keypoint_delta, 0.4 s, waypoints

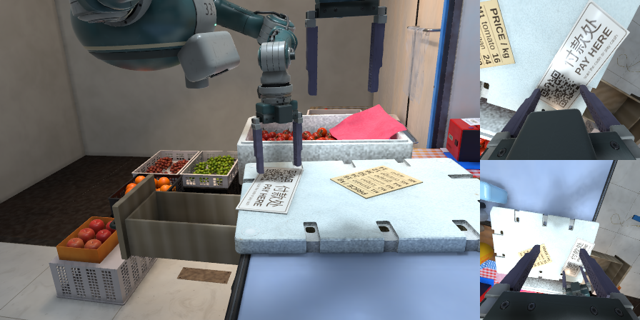R 152 100 587, 0 100 0, -100 0 1, 80. L 71 300 789, 2 100 -5, -93 0 -37, 80. Camera 1237, -2 34 94, 100 5 0

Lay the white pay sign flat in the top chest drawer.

R494519489484505525485489540 L501515499
